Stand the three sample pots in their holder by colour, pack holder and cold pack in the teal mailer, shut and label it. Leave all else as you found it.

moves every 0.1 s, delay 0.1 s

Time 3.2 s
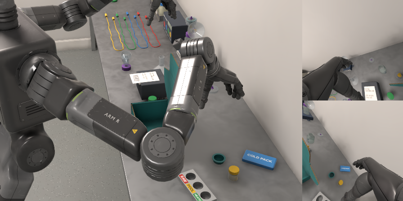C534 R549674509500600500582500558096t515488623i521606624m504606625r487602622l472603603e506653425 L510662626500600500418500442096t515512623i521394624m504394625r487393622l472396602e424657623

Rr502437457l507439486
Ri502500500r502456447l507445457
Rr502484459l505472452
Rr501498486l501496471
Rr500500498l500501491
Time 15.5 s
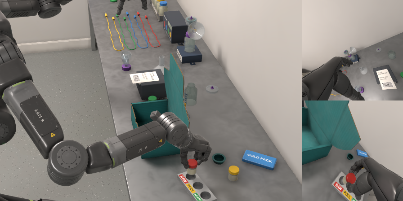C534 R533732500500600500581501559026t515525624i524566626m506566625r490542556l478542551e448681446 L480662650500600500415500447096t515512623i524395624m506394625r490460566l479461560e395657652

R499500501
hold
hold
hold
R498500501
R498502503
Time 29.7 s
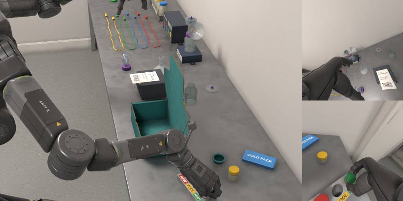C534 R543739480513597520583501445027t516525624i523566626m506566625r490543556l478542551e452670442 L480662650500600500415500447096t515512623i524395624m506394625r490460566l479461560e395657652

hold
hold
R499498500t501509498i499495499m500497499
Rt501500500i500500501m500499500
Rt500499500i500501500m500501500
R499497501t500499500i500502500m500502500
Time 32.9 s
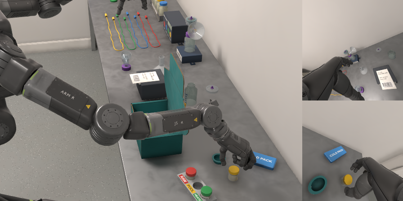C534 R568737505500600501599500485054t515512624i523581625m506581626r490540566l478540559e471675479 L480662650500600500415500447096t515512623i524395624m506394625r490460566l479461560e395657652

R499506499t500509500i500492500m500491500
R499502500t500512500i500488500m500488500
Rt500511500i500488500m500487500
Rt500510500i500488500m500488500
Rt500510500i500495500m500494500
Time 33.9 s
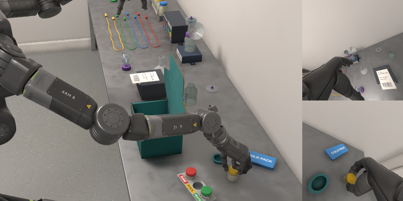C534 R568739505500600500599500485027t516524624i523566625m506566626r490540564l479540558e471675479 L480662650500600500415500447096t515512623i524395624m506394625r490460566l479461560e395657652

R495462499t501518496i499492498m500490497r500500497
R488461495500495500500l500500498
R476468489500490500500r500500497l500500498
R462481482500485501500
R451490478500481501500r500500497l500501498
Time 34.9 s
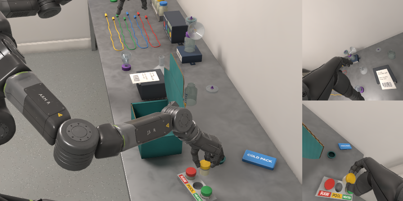C534 R540724492500600500597500525026t516525624i524566625m506566626r491541557l479541552e454659439 L480662650500600500415500447096t515512623i524395624m506394625r490460566l479461560e395657652

R494522498
R498515500500499500500
R499507500r500502499l500500499
hold
hold
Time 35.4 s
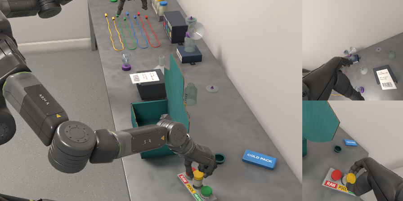C534 R538733491500600499596500528026t516525624i524566625m506566626r490543556l478542551e453661440 L480662650500600500415500447096t515512623i524395624m506394625r490460566l479461560e395657652

hold
hold
R500500500
R501502501
R500504501
R500504501
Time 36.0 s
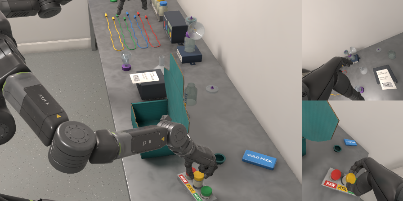C534 R538734491500600499596500528026t516525624i524566625m506566626r490543556l478542551e454662440 L480662650500600500415500447096t515512623i524395624m506394625r490460566l479461560e395657652

R499504500
R499504500
R498505500
R498505500
R499504500
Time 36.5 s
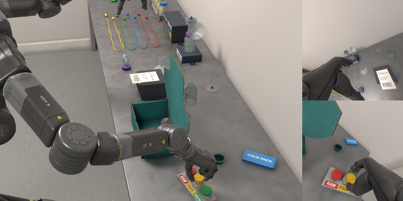C534 R538737491500600499596500528026t516525624i524566625m506566626r490543556l478542551e454664441 L480662650500600500415500447096t515512623i524395624m506394625r490460566l479461560e395657652

R499504500
R499504501
R498503501
hold
hold
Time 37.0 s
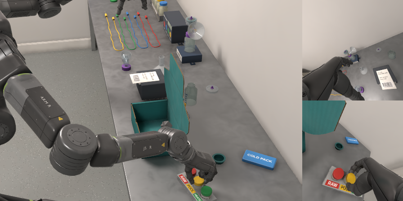C534 R538739491500600499596500528026t516525624i524566625m506566626r490543556l478542551e454665442 L480662650500600500415500447096t515512623i524395624m506394625r490460566l479461560e395657652

hold
R499498500t501513497i499494499m499492497
Rt500505499i500498499m500497499
Rt500499500i500501500m500501500
R499496500t500499500i500501500
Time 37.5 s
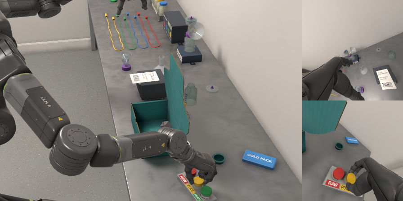C534 R538739491500600499596500528028t516524625i524566625m506566626r490543556l478542551e454665442 L480662650500600500415500447096t515512623i524395624m506394625r490460566l479461560e395657652

R499491500t500498500i500502500m500502500
R499484500t500501500i499500500m500500499
R498476500500499500500t500497500i500503500m500503500
R498472499500497500500t500492500i500509500m500510500r500499502l500499501
R497478498501493500500t500487500i500515500m500515500r500498506l501498505
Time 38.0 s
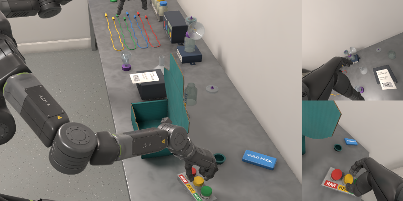C534 R538732491500600499596500529033t516522625i524569626m506569626r490543556l478542551e453661439 L480662650500600500415500447096t515512623i524395624m506394625r490460566l479461560e395657652

R496487498501489500500t500484500i500518500m500517500r500498504l501499504
R496495498500489500500t499483500i500518500m500517500r500498507l501499503
R497498498500491500500t499487500i500513500m500513500l501498503
R497499499m500508499r500499505l501498503
Rr500500502
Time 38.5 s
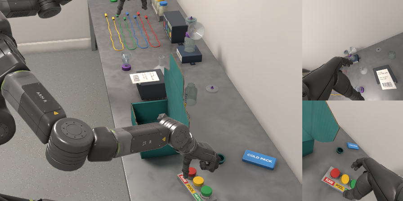C534 R537728490500600500590500544079t515499625i524594626m506593626r490540564l479539556e453657437 L480662650500600500415500447096t515512623i524395624m506394625r490460566l479461560e395657652

Rr500500501l500500501
Rl500501501
hold
R499502500
R499509501l500500501
R498517502500499499500l500500501
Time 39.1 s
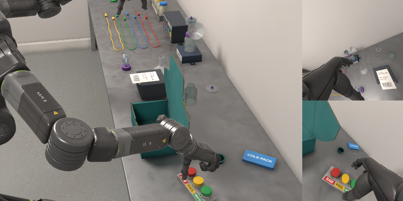C534 R537730490500600500590500544082t514498625i524595626m506595625r490540566l479539559e453658438 L480662650500600500415500447096t515512623i524395624m506394625r490460566l479461560e395657652

R498525502
R498527502
R498527501
R499522501
R498518500
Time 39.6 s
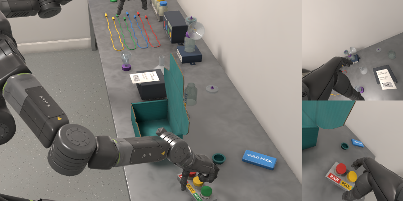C534 R537743490500600500590500544082t515498625i524595626m506595625r490540566l479539559e453665441 L480662650500600500415500447096t515512623i524395624m506394625r490460566l479461560e395657652

R498512501t500504500i500496500m500494500
R499505500t500510500i500490500m500489500
Rt500510500i500489500m500488500
Rt500510499i500490499m500488500
Rt500509500i500489500m500489500
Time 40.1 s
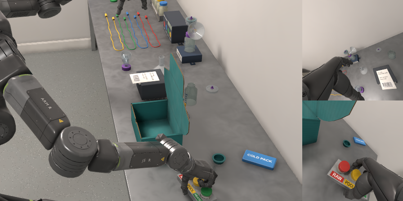C534 R537746490501600500590499544060t515508625i524583626m506583625r490540566l479539559e453668442 L480662650500600500415500447096t515512623i524395624m506394625r490460566l479461560e395657652

Rt500510500i500495500m500495500
Rt501504500i500499500m500498499
R498498500t501515499i499495500m500495499r500501498l500501498
R498492500t502524497i499490499m499489498r500500497l501500497
R498484500500501501500t502526496i499487498m499487497
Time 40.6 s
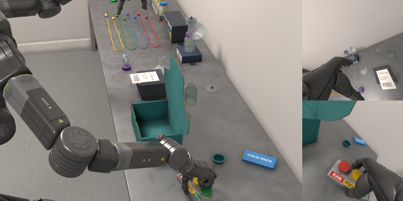C534 R537746490500600500590500544055t515511625i524581626m506581625r490541564l479539558e453667442 L480662650500600500415500447096t515512623i524395624m506394625r490460566l479461560e395657652

R498470500t502527495i499485497m499485496r500500497l501501498
R497460501i499485498r500500497l501500498
R491456505i499486498l500500498
R482459510t501528495m500486497r500500497l500500498
R470467516500502500500
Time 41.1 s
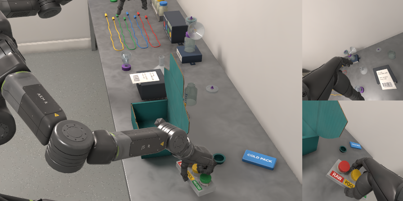C534 R534729492500600500590500544054t515511624i524580625m506580625r491540560l479539554e452656436 L480662650500600500415500447096t515512623i524395624m506394625r490460566l479461560e395657652

R461474522500503500500r500501497l500501498
R458480529500504500500
R460482534500505500500
R464485539500506501500r499501499l500501498
R468487543501507501500
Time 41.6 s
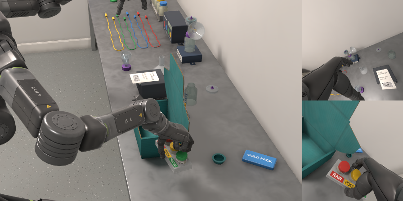C534 R515719506500600500593500537054t515511624i524580625m506580625r490541557l479541552e450650433 L480662650500600500415500447096t515512623i524395624m506394625r490460566l479461560e395657652

R474489547501507500500e512533519
R479491550500508500500r500501499e517542529
R484494552500507500500
R488497553500507500500
R491499554500506500500
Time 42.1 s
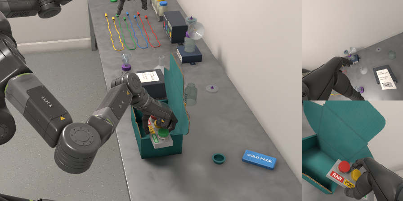C534 R505716531500600501597500524054t515511624i524580625m506580625r490542556l478541551e458671449 L480662650500600500415500447096t515512623i524395624m506394625r490460566l479461560e395657652

R495500553499504500500
R496502550
R498503545
R498502534
R499501522
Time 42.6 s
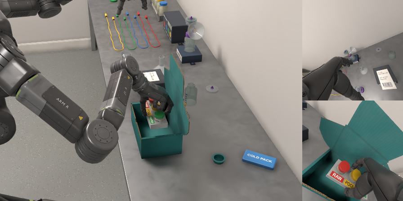C534 R504717555500600500598500521054t515511624i524580625m506580625r490542556l478541551e464684473 L480662650500600500415500447096t515512623i524395624m506394625r490460566l479461560e395657652

R499500510
hold
hold
hold
R499498500
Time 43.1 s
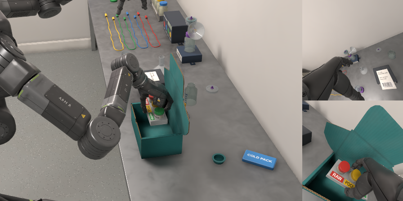C534 R504718557500600500598500521054t515511624i524580625m506580625r490542556l478541551e464685476 L480662650500600500415500447096t515512623i524395624m506394625r490460566l479461560e395657652

R499502500
R499508500501501500500e499500498
R498518500
R499527500
R499533500
R499535500
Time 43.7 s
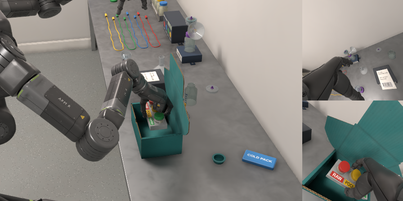C534 R504727557500600500598500520054t515511624i524580625m506580625r490542556l478541551e462687475 L480662650500600500415500447096t515512623i524395624m506394625r490460566l479461560e395657652

R498533500
R498531500
R499524500
R499517500
R499511500
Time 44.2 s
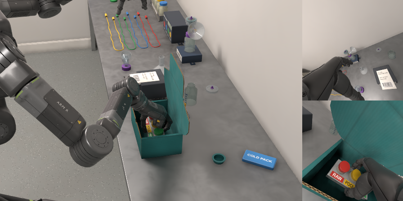C534 R504742557500600500598500520054t515511624i524580625m506580625r490542556l478541551e458692475 L480662650500600500415500447096t515512623i524395624m506394625r490460566l479461560e395657652

R499507500
R499505500t501514499i499493500m500493499
Rt500499500i500499500m500499500
R499500500i500501500m500501500
Rt500499500i500502500m500502500
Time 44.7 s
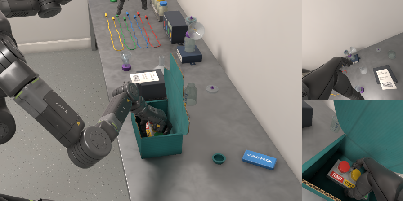C534 R504746558500600501598500520058t515508624i524581625m506581625r490542556l478541551e457693476 L480662650500600500415500447096t515512623i524395624m506394625r490460566l479461560e395657652

Rt500499500i500502500m500502500
Rt500498500i500503500m500503500
Rt500493500i500508500m500508500r500500503l500500502
Rt500494500r500499504l500499503
Rt500496500r500497505l501498506
R499500499t501500500m500502500r500499506l500499504
Rr500499506
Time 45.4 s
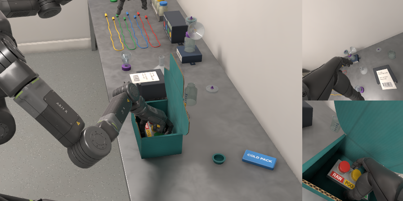C534 R504746558500600500598500520073t514502624i524590625m506590625r490540561l479540555e457693476 L480662650500600500415500447096t515512623i524395624m506394625r490460566l479461560e395657652

Rr500501506l500500502
Rr500500505
hold
Rr500500503l500500502
Rr500500501
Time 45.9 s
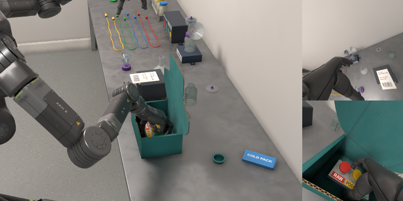C534 R504746557500600500598500520073t515503624i524590625m506590625r490540568l478540558e457693476 L480662650500600500415500447096t515512623i524395624m506394625r490460566l479461560e395657652

hold
hold
Rr499500499
Rl501499500
Rr500500499
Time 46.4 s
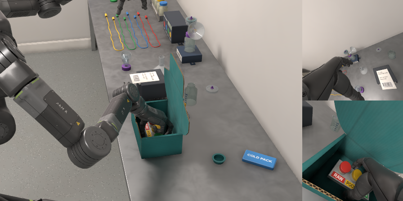C534 R504746557500600500598500520073t515503624i524590625m506590625r490540568l478540559e457693476 L480662650500600500415500447096t515512623i524395624m506394625r490460566l479461560e395657652

R499496500r500500498
R499489500e505494499
R499477500
R499464500
R499455500
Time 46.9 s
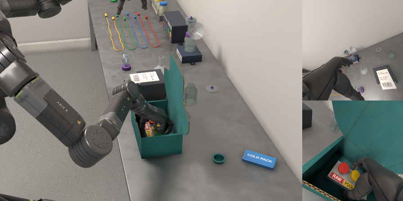C534 R504741557500600501598500520073t515503624i524590625m506590625r490540566l479539559e459690475 L480662650500600500415500447096t515512623i524395624m506394625r490460566l479461560e395657652

R500450500
R499454497499499500500t500504500i500496500m500496500
R496463489497498499500t500505500m500495500
R494476477495497497500i500495500m500495500
R495486463493496496500t500501500i500499500m500499500e500481469
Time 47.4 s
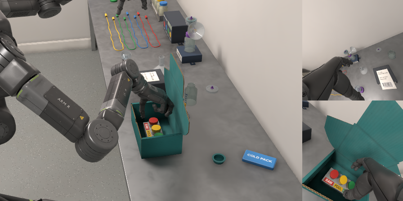C534 R503720554501600498598499522065t515506624i524587625m506587625r490540566l479539559e463684471 L480662650500600500415500447096t515512623i524395624m506394625r490460566l479461560e395657652

R497494452493496497500t500509500i500496500m500496499r500500498l500501499
R502497446494498499500t499500500i501500500m500499500r501500500l500501500
R506499445497501501500t500508500i500496500m500495500r500500499l500500499
R509500445500503503500t500498500i500501500m500501501r500500501l500500501
R510500445503503503500m500501500
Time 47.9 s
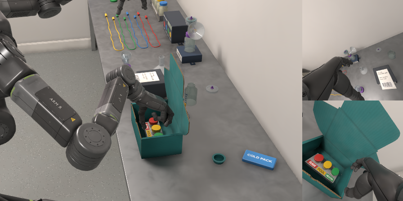C534 R504718529504599490597499525056t515512625i524583625m506582625r490540566l479539559e458670448 L480662650500600500415500447096t515512623i524395624m506394625r490460566l479461560e395657652

R509500445504503502500i500501500
R508499444505503501500
R505499448505502501500
R504498454505501501500
R502498467504500500500
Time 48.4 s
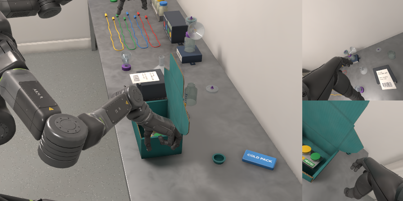C534 R509718502500600497598500520060t515510625i524584625m506584625r490540566l478539560e448643431 L480662650500600500415500447096t515512623i524395624m506394625r490460566l479461560e395657652

R501498480503500500500
R499499492
hold
hold
hold
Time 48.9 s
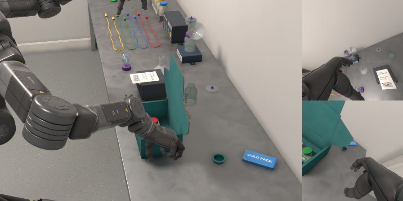C534 R509718495500600501598500520060t515510625i524584625m506584625r490540566l478539560e446635430 L480662650500600500415500447096t515512623i524395624m506394625r490460566l479461560e395657652

hold
R499498501
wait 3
R498499501 B504495503
B511485510
B521473519
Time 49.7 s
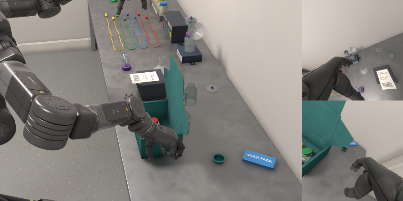C534 R511717496500600500598499521060t515510625i524584625m506584625r490540566l478539560e450636429 L480662651501600500416500447096t515512623i524395624m506394625r490460566l479461560e397657651

B529463527
R506503498 B536455531
B539451534
B539452533
B534457530
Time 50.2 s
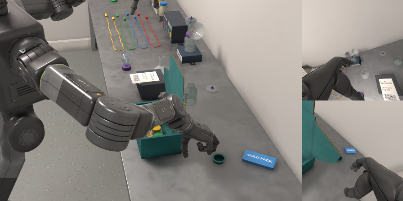C534 R544718502499600501595500532060t515510625i524584625m506584625r490540566l478539560e489635430 L497662652500600500422500438096t515512623i524395624m506394625r490460566l479461560e412657645

B527466524
B519476518
B509489509
hold
hold
